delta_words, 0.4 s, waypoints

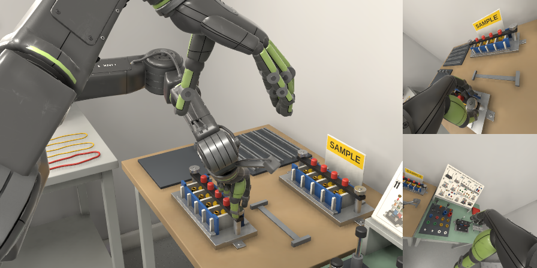R 29 208 521, 0 100 0, 100 0 10, 96, tips 15 -12 123, 21 106 124, 4 106 125, -13 107 122, -28 104 102. L 65 608 883, 1 100 0, -29 0 -96, 33, tips 15 -23 124, 24 -71 125, 6 -71 125, -10 -40 66, -21 -39 60. Base. Camera 1542, -1 43 90, 100 3 0

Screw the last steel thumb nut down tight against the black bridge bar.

R left 1t500500500 L left 1 near 1 ccw 4 tipleft 1 close 7t500496500i500507500m500505500r500500499l500500500 B500500500
